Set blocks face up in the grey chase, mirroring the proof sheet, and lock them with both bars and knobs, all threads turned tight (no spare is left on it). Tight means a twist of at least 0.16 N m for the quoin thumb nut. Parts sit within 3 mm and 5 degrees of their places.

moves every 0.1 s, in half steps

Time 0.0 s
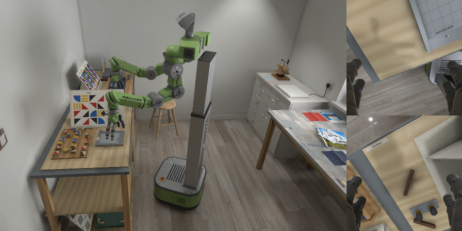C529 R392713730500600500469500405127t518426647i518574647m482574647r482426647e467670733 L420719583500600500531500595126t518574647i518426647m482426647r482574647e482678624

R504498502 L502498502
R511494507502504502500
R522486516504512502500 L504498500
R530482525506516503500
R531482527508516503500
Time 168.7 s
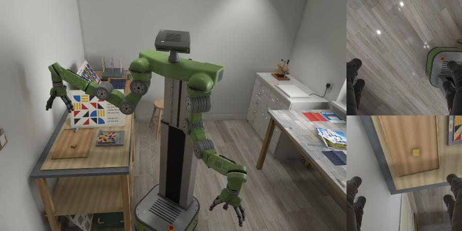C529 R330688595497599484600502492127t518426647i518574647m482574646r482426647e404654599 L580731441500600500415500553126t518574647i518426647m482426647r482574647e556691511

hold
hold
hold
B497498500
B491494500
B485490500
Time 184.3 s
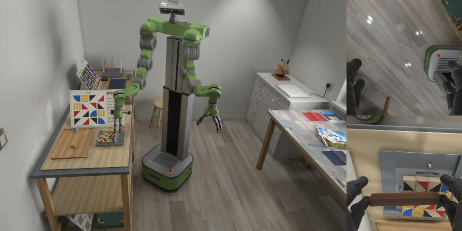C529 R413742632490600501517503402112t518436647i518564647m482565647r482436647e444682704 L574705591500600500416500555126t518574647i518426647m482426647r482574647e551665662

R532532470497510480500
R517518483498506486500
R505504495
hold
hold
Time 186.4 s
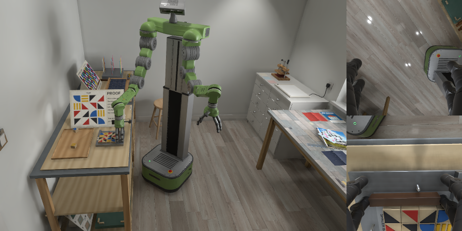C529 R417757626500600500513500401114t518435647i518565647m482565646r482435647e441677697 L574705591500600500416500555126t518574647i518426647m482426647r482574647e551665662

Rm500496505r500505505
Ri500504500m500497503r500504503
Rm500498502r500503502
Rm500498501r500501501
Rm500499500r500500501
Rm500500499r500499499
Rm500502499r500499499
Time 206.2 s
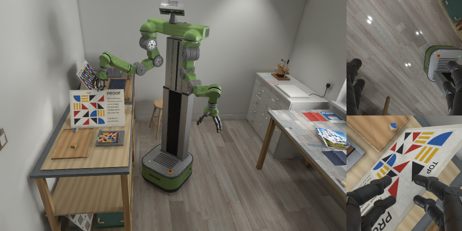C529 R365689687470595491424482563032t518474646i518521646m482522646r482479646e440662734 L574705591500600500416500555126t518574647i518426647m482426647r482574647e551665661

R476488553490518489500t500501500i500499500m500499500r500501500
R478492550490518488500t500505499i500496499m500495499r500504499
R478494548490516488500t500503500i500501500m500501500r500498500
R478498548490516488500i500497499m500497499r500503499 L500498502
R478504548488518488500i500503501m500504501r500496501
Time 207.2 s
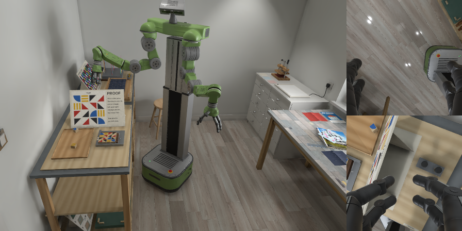C529 R353690712486596476449514585027t518478646i518521646m482521646r482479647e431661742 L574705591500600500416500555126t518574647i518426647m482426647r482574647e551665661

R484520537491516493500
R480526540491516495500
R478540540493514495500
R474554541497514494500
R469574542505512493500
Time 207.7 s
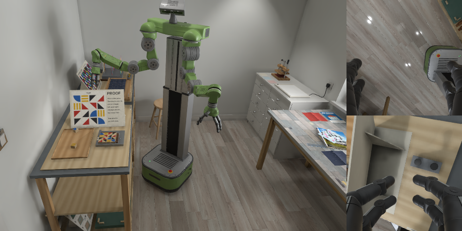C529 R347700722489595472462522590027t518478646i518521646m482521646r482479647e427665745 L574705591500600500416500555126t518574647i518426647m482426647r482574647e551665661

R466590540511510492500
R464602537517506491500
R463608533523502492500
R466606526527500493500
R469598521527498493500
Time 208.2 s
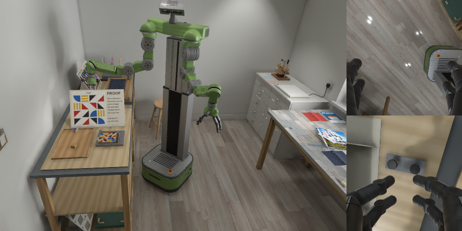C529 R338728732497599488468510594028t518478646i518521647m482521646r482479647e416669745 L574705591500600500416500555126t518574647i518426647m482426647r482574647e551665661

R478574514521496494500
R488548510514496498500
R495522507
R500504502
hold
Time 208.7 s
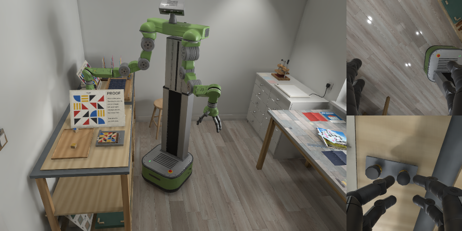C529 R334740734501600499466501594028t518478646i518521647m482521646r482479647e410669743 L574705591500600500416500555126t518574647i518426647m482426647r482574647e551665661

hold
hold
hold
hold
R502500500
hold
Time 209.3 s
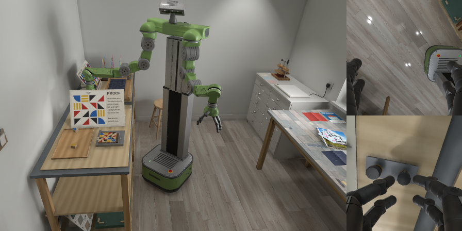C529 R334740734500600499466501594028t518478646i518521647m482521646r482479647e410669743 L574705591500600500416500555126t518574647i518426647m482426647r482574647e551665661

hold
hold
R500516502
R498534500
R496540501
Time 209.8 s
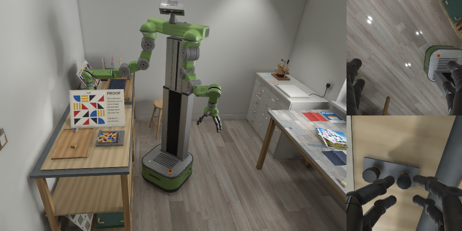C529 R334745734501600499466501594028t518478646i518521647m482521646r482479647e409670742 L574705591500600500416500555126t518574647i518426647m482426647r482574647e551665661

R496540501
R500536502
R502528502t500502500i500497500m500498500r500503500
R502514502t500504500i500495500m500495500r500505500
Rt500504500r500505500
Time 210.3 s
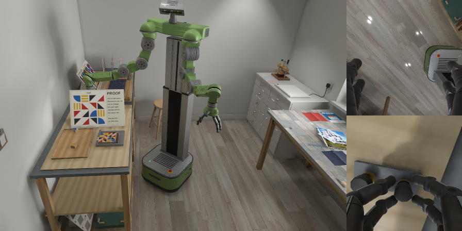C529 R333752734500600499466501594022t518481646i518518647m482519646r482482647e408671742 L574705591500600500416500555126t518574647i518426647m482426647r482574647e551665661

Rt500504500i500495500m500495500r500505500
R502500502t500504500i500495500m500495500r500505500
Rt500504500i500495500m500495500r500505500
Rt500504500i500495500m500495500r500505500
Rt500504500r500501500
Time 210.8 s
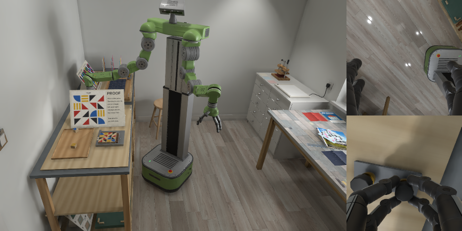C529 R333752734500600499466501594009t518487646i518512647m482512647r482488647e408671742 L574705591500600500416500555126t518574647i518426647m482426647r482574647e551665661

Rt500501500i500497499m500497499r500504499
Rt500502499i500495498m500495498r500507497
R502496500t500501499i500496498m500496498r500506497
R502480500i500497498r500504498
R500460502i500498499
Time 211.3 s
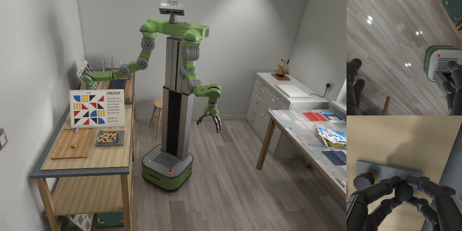C529 R333749734500600499466501594006t518488646i518510646m482510646r482489646e408671742 L574705591500600500416500555126t518574647i518426647m482426647r482574647e551665661

R502440500500500502500m500498499r500503499
R507424493501500504500
R518412477500500510500t500502499i500497499m500497499r500504499
R530406459497500517500i500496498m500496498r500505498
R536402447497496519500t500503499m500495498
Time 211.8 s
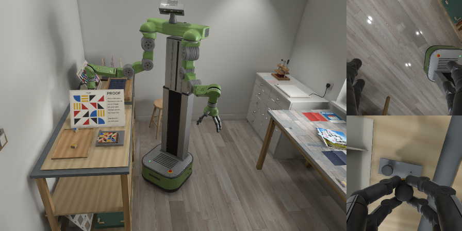C529 R337727727489599498466498594005t518489646i518510646m482510646r482490646e418671741 L574705592500600500416500555126t518574647i518426647m482426647r482574647e551665661

R537398445497492519500r500505498
R536394447497488519500
R536394447497482519500t500502499
R536396449499474516500
R534400452500468514500
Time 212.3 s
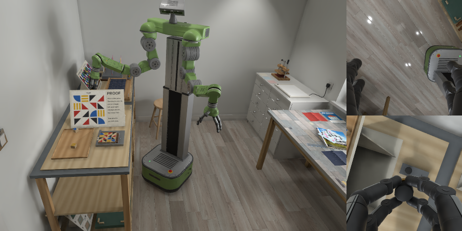C529 R347699713472596493451492587005t518489645i518509645m482510646r482490646e432668739 L574705591500600500416500555126t518574647i518426647m482426647r482574647e551665661

R529414455498468512500
R525432457496470511500
R520452460495472509500
R516466465495476507500
R513480469495482505500
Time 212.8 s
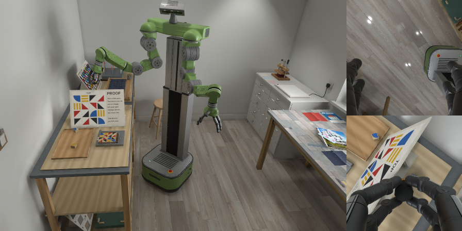C529 R352684701466592482431489572005t518489645i518509645m482510646r482490646e435664738 L574705591500600500416500555126t518574647i518426647m482426647r482574647e551665661

R511486472493484505500
R513494469492486503500
R516502465494486503500
R520512460496486503500
R523522454498486502500
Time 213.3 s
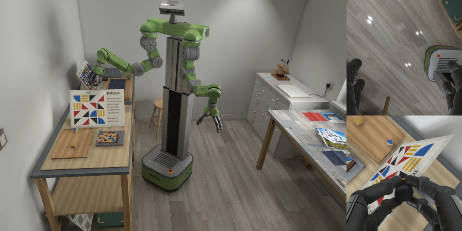C529 R356685690467590473422490562005t518489645i518509645m482510646r482490646e437666737 L574705591500600500416500555126t518574647i518426647m482426647r482574647e551665661

R528532447500484502500
R535546441506484501500
R542562436512484498500
R547572431516484497500
R551578431519484495500i500497499
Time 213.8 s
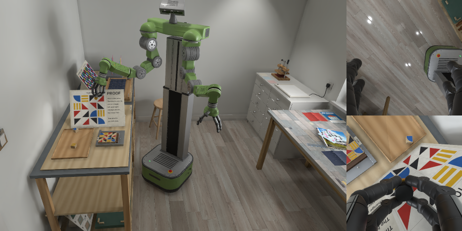C529 R367701672471593478414485548005t518489645i518509645m482510645r482490646e440670733 L574705591500600500416500555126t518574647i518426647m482426647r482574647e551665661

R553582432523484492500
R552584433523484492500
R552584433523484490500
R553582432520484486500
R552580433517484483500
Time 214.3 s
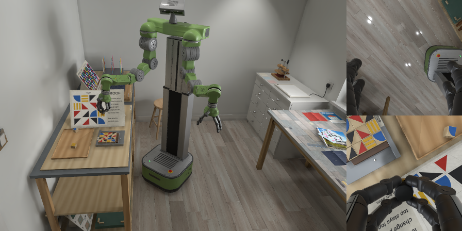C529 R382725654483599497406485531005t518489645i518509645m482510645r482490646e438671720 L574705591500600500416500555126t518574647i518426647m482426647r482574647e551665661

R552576433513484480500
R548570435507486479500m500496499
R536560449499490480500
R521550466495492485500
R510542486r500505498
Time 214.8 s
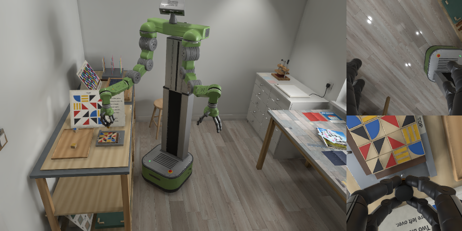C529 R393743639500600501402500520005t518489645i518509645m482510646r482490646e433669705 L574705591500600500416500555126t518574647i518426647m482426647r482574647e551665662

R502536498
R499522504
hold
hold
hold
hold
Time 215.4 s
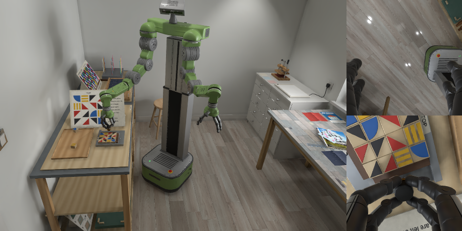C529 R393747639500600500402500521005t518489645i518509645m482510646r482490646e432670705 L574705591500600500416500555126t518574647i518426647m482426647r482574647e551665662

hold
hold
hold
R499498504
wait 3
R500500502
R500504502
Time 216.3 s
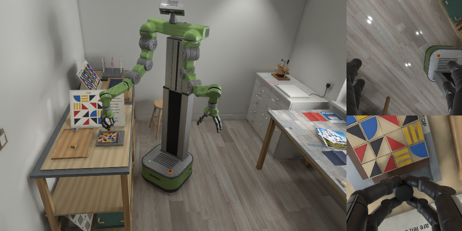C529 R393747640500600500402500521005t518489645i518509645m482510646r482490646e432671705 L574705591500600500416500555126t518574647i518426647m482426647r482574647e551665662

R500508502i501497499m501496498r501505498
R500510502i501497499m501496498r501505498
R501510504i501497499m501496498r501505498
R501510504i501497499m501496498r501505498
R499510504i501497499m501496498r501505498
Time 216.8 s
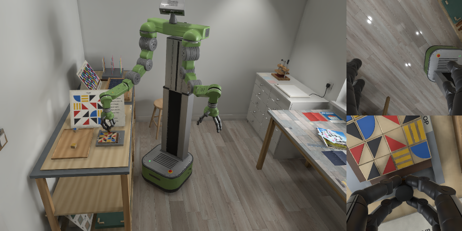C529 R393751640500600500402500521005t518489645i518510646m482510645r482490646e432671704 L574705591500600500416500555126t518574647i518426647m482426647r482574647e551665662

R498510502i501497499m501496499r501505498
R500508502i501497499m501496499r501505498
Ri501497499m501496499r501505498
Ri500496498m500496498r500506497
hold
hold
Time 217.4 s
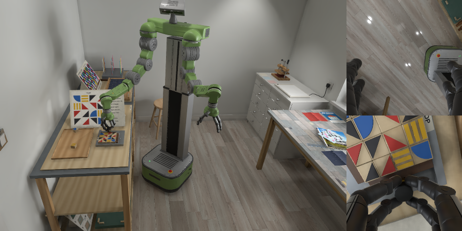C529 R393752640500600500402500521004t518489645i518509645m482509645r482490646e432671704 L574705591500600500416500555126t518574647i518426647m482426647r482574647e551665662

R498498502500542500500r500506498
R498498502500586500500
R500498502498606500500e498498498
R500498502498614500500i500496499m500496499r500506498
R498498502500618500500
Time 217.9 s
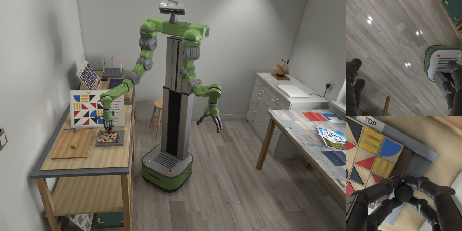C529 R393752640500600500452500587003t518489645i518508645m482509645r482491646e432672704 L574705591500600500416500555126t518574647i518426647m482426647r482574647e551665662

R498498502500618500500
R498498502500618500500r500506498
R498498502500618500500t500502499m500495498
R498498502500620500500
R498498502500618500500
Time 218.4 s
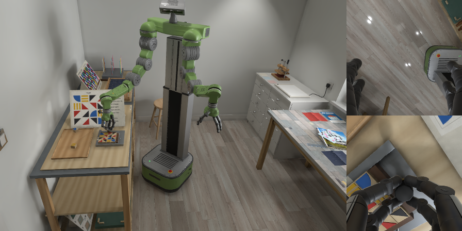C529 R393752640500600500558500582003t519490645i518508645m482509645r482491646e432674705 L574705591500600500416500555126t518574647i518426647m482426647r482574647e551665662

R498498502500618500500
R498498502500620502500t500502500
R498498502500618502500
R498498502500618500500
R498498502498618500500t500503499i500495498m500494498r500506498
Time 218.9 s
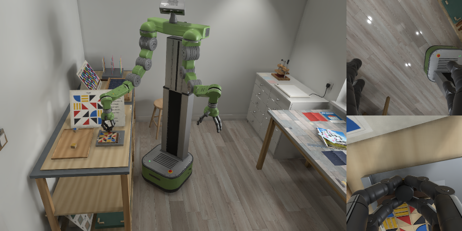C529 R393752640500600500599500484003t519490645i518508645m482509645r482492646e432676705 L574705591500600500416500555126t518574647i518426647m482426647r482574647e551665662

R498498502498618500500
R498498502500618500500
R498498502500618500500
R498498502500618500500
R498498502500618500500
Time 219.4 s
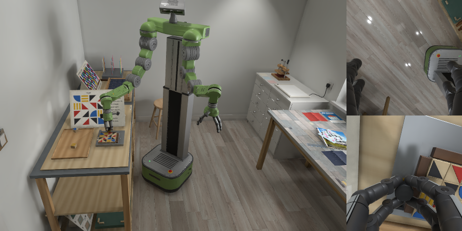C529 R393752640500600501529501404002t519490645i518508645m482509645r482492646e433677705 L574705591500600500416500555126t518574647i518426647m482426647r482574647e551665662

R498498502498618500500
R498498502498618500500
R499494504500610500500t499500500i500498499m500498499r500503498
R498490502500590500500t500495501i500505501m500504501r500496500
R498488502498516500500t500492501i500509501m500509501r500491500
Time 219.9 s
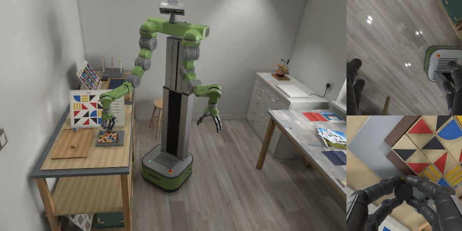C529 R393751639500600501441500420008t519487646i518510646m482511646r482489646e432678705 L574705591500600500416500555126t518574647i518426647m482426647r482574647e551665662

R501488504498440500500t500493501i500510501m500509501r500491501
R503496506500398500500t500495500r500493500
R501500504502386500500t500499500i500503500m500502500r500497500
R500500502502382500500
R500498500500382500500
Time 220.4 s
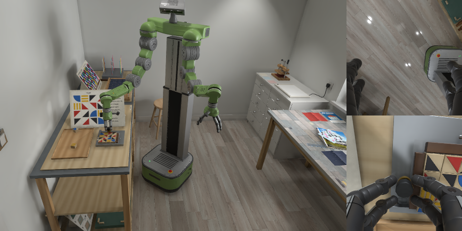C529 R393750639500600500534500406021t519482647i518518646m482518647r482481646e433677705 L574705591500600500416500555126t518574647i518426647m482426647r482574647e551665662

R500500502500382500500r500501500
R501500504500382500500
R501498504500382500500
R501498504500382500500
R500500502500382500500
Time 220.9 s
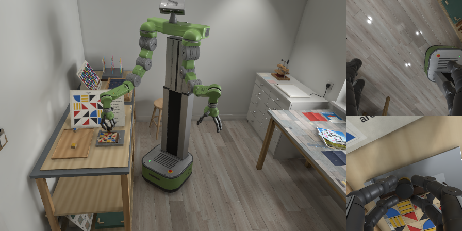C529 R393750640500600500599500489021t519482647i518518646m482518647r482482646e433676705 L574705591500600500416500555126t518574647i518426647m482426647r482574647e551665662

R498500502500382500500
R498498502500382500500
R500498502500382500500
R500498502500382500500
R501500504500382500500
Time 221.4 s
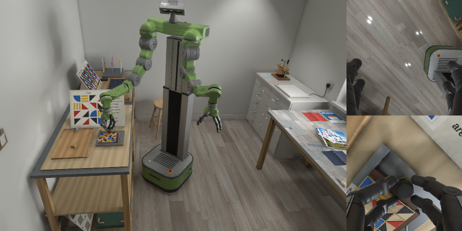C529 R393750639500600500553500585021t519482647i518518646m482518647r482482646e433675705 L574705591500600500416500555126t518574647i518426647m482426647r482574647e551665662

R501498504500382500500
R501498504500382500500
R498498502500382500500
R498498502500382500500t500503500i500498500m500497500r500502500
R500500502500382500500t500505500i500496500m500495500r500505500
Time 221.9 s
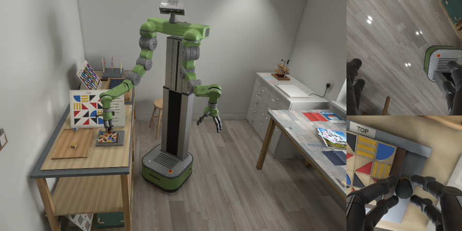C529 R393750640500600500447500585018t519484647i518518646m482516647r482483646e432673704 L574705591500600500416500555126t518574647i518426647m482426647r482574647e551665662

R500502502498384500500t500505500i500496500m500495500
R501504504500390498500t500505500i500496500m500495500r500505500e495486495
R499502504500402500500i500496500m500496500r500504500
R498500502500442500500i500496500
R500500502500480500500t500503499i500495499m500495498r500506498
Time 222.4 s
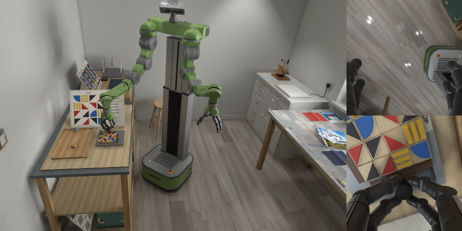C529 R393751640500600500402500521006t519490646i518512646m482511647r482488647e432671704 L574705591500600500416500555126t518574647i518426647m482426647r482574647e551664662

Rt500504498i500495498m500494497r500507497
Rt500503499i500497499m500495498r500505498
R498498502500508500500m500495498r500505498
R498498502498542500500i500497499
R500498502498580500500t499503499
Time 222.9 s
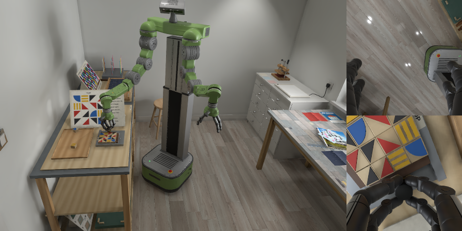C529 R393751640500600500409500542002t519491646i518509646m482509646r482490646e432671704 L574705591500600500416500555126t518574647i518426647m482426647r482574647e551664662

R500498502500604500500m500495498r500505498
R498498502500614500500t499504498i500496498m500494498r500506498
R498498502500618500500m500493498r500506498
R498498502500620500500
R498498502500618500500
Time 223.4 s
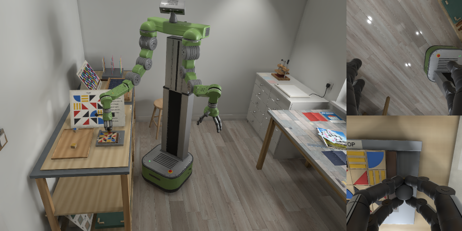C529 R393751640500600500494500600001t518492646i518509645m482509646r482491646e432673704 L574705591500600500416500555126t518574647i518426647m482426647r482574647e551664662

R498498502500618500500
R498498502500620500500
R498498502500618502500
R498498502500618502500
R498498502500618500500
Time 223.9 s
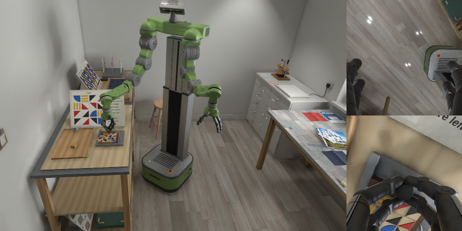C529 R393751640500600500587500549002t518492646i518509645m482509646r482492646e432675705 L574705591500600500416500555126t518574647i518426647m482426647r482574647e551664662

R498498502500618500500
R498498502500620500500
R500498502500618500500
R500498502500618500500
R498498502500618500500
